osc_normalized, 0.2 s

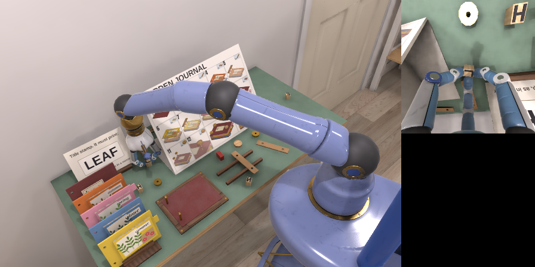R 663 128 25, -3 -4 -100, 88 48 -5, 11, tips 0 -17 146, 13 11 146, -5 3 142. Base. Camera 44 602 908, 43 -55 -72, -83 -55 -8

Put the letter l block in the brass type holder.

[0.012, 0.000, 0.034, 0.000, 0.000, 0.000, 1.00, 0.000, 0.000, 0.000, 0.005, -0.005, -0.007, 0.000, 0.000, 0.000, 0.000, 0.000, 0.000]
